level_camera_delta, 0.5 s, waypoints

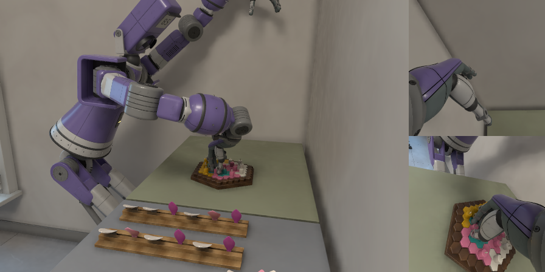R 46 407 1017, 0 100 2, -46 -2 89, 11, tips 15 34 124, 24 61 126, 6 58 125, -10 41 59. L 248 -148 1391, 20 95 -23, -97 17 -14, 96, tips 15 12 123, 21 -106 124, 4 -106 125, -13 -107 122. Base. Camera 1251, 0 27 96, 100 -1 0

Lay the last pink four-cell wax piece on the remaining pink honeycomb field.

R498470500500500500512t500494500i500504500m500508501r500499505 L500500500 B500500500
